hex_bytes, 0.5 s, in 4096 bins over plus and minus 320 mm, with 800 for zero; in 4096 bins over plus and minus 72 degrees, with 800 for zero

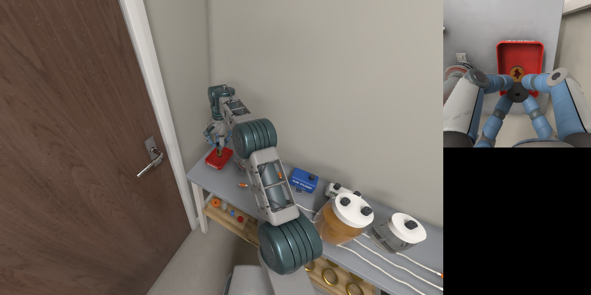R -11 599 620, 0 100 0, -24 0 97, 26, tips 0 -21 157, 22 0 157, 0 24 157, -22 0 157. Base. Camera 722, 0 71 70, 100 0 0

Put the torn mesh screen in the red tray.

7FB80187D800800800EE2800800800800800800800800800800800800800800800
